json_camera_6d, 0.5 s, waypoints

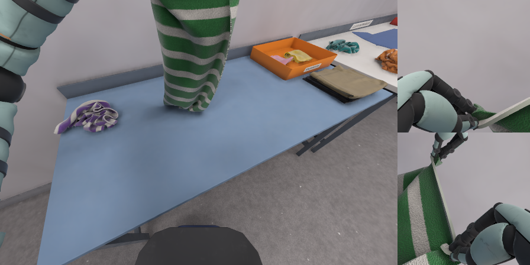R 80 -329 291, 0 -6 100, -67 -74 -4, 0, tips 11 33 105, 18 37 104, 3 43 106. L -127 -352 309, 0 -6 100, 28 96 5, 0, tips 12 -32 105, 19 -44 106, 4 -41 105. Base. Head 0 40. Camera 1277, 0 -60 -80
{"right": {"position": [0.080, -0.329, 0.291], "rotation": [-0.746, 0.665, 0.035, -0.666, -0.745, -0.044], "gripper": 0.000, "thumb": [0.011, 0.033, 0.105], "index": [0.018, 0.037, 0.104], "middle": [0.003, 0.043, 0.106]}, "left": {"position": [-0.127, -0.352, 0.309], "rotation": [0.959, -0.282, -0.018, 0.282, 0.958, 0.054], "gripper": 0.000, "thumb": [0.012, -0.032, 0.105], "index": [0.019, -0.044, 0.106], "middle": [0.004, -0.041, 0.105]}, "base": [0.000, 0.000, 0.000], "head": [-0.001, 0.701]}

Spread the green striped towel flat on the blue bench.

{"right": {"position": [0.095, -0.384, 0.240], "rotation": [-0.796, 0.597, 0.099, -0.605, -0.784, -0.139], "gripper": 0.000, "thumb": [0.018, 0.072, 0.080], "index": [0.013, 0.014, 0.089], "middle": [0.004, 0.027, 0.097]}, "left": {"position": [-0.115, -0.392, 0.246], "rotation": [0.954, -0.295, -0.055, 0.300, 0.940, 0.162], "gripper": 0.000, "thumb": [0.018, -0.072, 0.080], "index": [0.014, -0.015, 0.089], "middle": [0.005, -0.027, 0.097]}, "base": [0.000, 0.000, 0.000], "head": [-0.002, 0.701]}
